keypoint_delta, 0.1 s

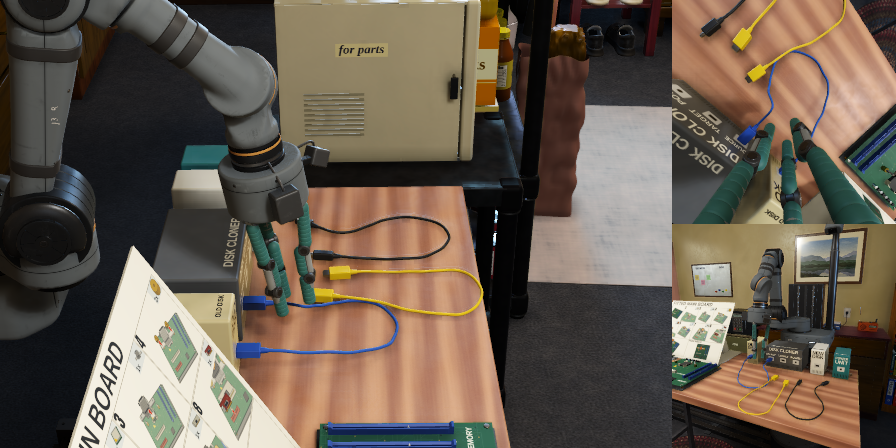R -71 799 1125, 16 99 -1, 99 -16 -3, 29. Camera 1727, -1 52 85, 100 2 0

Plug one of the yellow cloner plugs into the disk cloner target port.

R522502546500501501500501498
